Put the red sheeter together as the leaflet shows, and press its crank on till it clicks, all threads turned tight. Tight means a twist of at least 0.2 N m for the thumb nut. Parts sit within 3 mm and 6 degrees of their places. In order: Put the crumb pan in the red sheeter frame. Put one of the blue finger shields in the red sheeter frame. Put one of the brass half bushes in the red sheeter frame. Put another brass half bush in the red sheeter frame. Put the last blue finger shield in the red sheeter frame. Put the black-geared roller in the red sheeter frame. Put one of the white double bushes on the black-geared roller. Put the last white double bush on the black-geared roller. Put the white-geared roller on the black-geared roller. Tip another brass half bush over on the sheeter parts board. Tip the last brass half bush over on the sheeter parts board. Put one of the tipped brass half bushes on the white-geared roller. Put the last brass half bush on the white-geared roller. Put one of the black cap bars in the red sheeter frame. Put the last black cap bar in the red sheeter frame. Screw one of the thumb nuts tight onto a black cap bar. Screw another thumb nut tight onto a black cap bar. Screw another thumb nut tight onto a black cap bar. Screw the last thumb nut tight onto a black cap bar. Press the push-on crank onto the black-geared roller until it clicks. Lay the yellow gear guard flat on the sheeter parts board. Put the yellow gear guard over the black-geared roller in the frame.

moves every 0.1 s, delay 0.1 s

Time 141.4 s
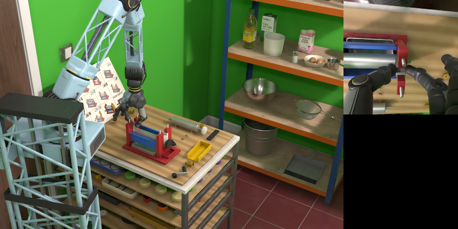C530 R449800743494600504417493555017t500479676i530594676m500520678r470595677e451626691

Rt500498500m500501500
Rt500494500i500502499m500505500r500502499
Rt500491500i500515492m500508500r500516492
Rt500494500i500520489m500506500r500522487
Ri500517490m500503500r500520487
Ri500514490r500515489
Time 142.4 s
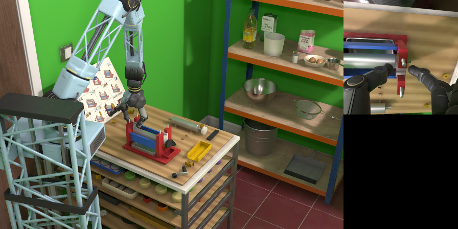C530 R449800743494600504417493555032t500471676i530623658m500527678r470623659e451626691

Ri500501499
Rr500501499
R500498500
R500491500
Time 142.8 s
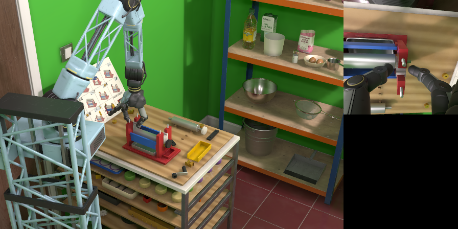C530 R449800743494600504417493555032t500471676i530624657m500527678r470624657e451626691

R500482500
R500473499
R500469499
R500471500
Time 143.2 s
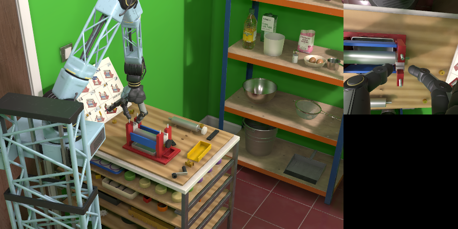C530 R449792743494600504417493555032t500471676i530625657m500527678r470624657e448622686

R500476500
R500486501
R500494500
hold
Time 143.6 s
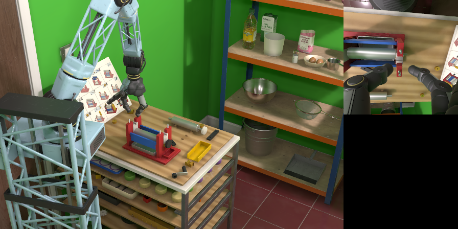C530 R449784743494600504417493555032t500471676i530625657m500527678r470624657e444617678

hold
hold
Rt500497501i500498501m500503501r500499501
Rt500482506i500491508m500518505r500491508
Rt500458506i500479515m500538505r500479515
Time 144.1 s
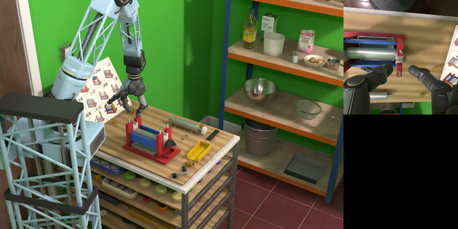C530 R449784743494600504417493555035t500470676i530623658m500528678r470624658e445617678

Rt500443500i500472518m500554500r500471518
Rt500452495i500478513r500475514
Ri500491504m500525495r500485507
Rt500486495i500501498m500513496
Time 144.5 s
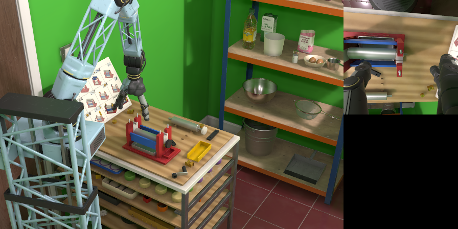C530 R449784743494600504417493555142t500416679i530592679m500581681r470595676e445617678

Rm500507498
Ri500505497
R506500503500504500500t500502499i500498497m500496499r500496500
R517500509499511500500t500506500i500495498m500492500r500492501
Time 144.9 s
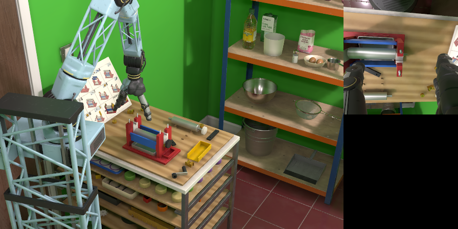C530 R449784743494600504417493555152t500408676i530589681m500590678r470591678e445617678

R532500517499521500500t500509500i500491497m500490500r500490500
R544500525498529500500t500510500i500494498m500490500r500490500
R551500528498535499500t500509500i500493499m500489500r500490500
R555500531498538499500t500508499i500492499m500489499r500490499
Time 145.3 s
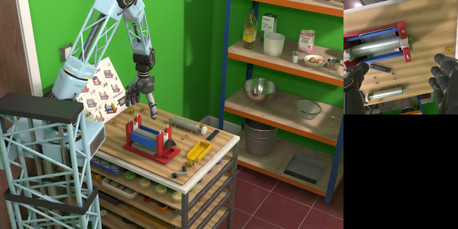C530 R463783751495600503438494578135t500419677i530579679m500577678r470578678e447620682

R556502531498539499500t500507500i500490500m500489500r500489500
R556504530499538499500t500506500i500489500m500490500r500489500
R553511529499536498500t500507500i500489500m500489500r500489500
R548520527499533498500t500507499i500489500m500489500r500489500
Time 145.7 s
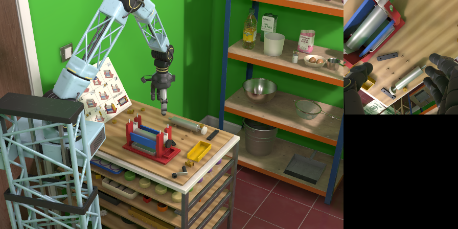C530 R485785763497600503487497599114t500427677i530567678m500564678r470565678e452627692

R543532524500530498500t500508499i500489500m500489500r500489500
R541542522500528498500t500509499i500489500m500489500r500489500
R537547520500525498500t500509500i500488500m500488500r500488500
R534548519500523498500t500510500i500488500m500488500r500488500
